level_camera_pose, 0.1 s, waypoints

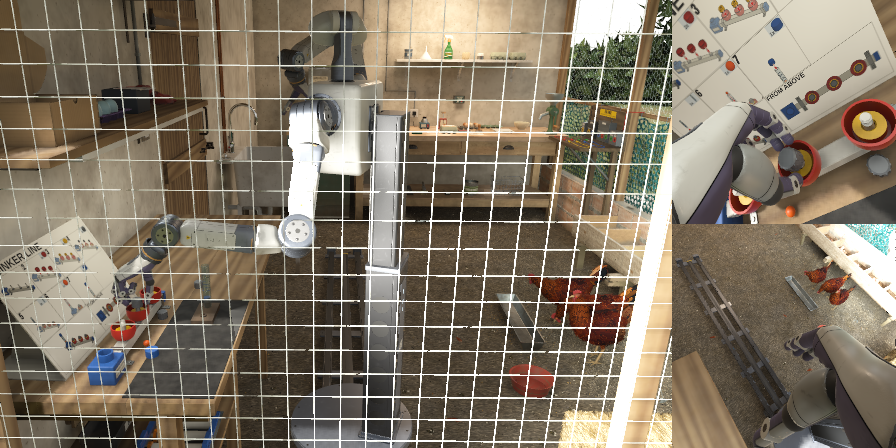R -140 221 2012, -34 92 19, 82 18 55, 96, tips 15 -12 123, 21 106 124, 4 106 125, -13 107 122, -28 104 102. L -519 622 1271, 0 100 1, 100 0 3, 35, tips 15 -22 124, 24 -72 125, 7 -72 125, -10 -40 66, -22 -40 59. Base. Camera 1571, 0 31 95, 100 -1 0
R465555753466592519582518555096t500500500i500500500m500500500r500500500l500500500 L370656568500600501600500503035t500500500i500500500m500500500r500500500l500500500 B500500500

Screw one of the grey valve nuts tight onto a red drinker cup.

L370656568500600501561499579036t500501500l501501501
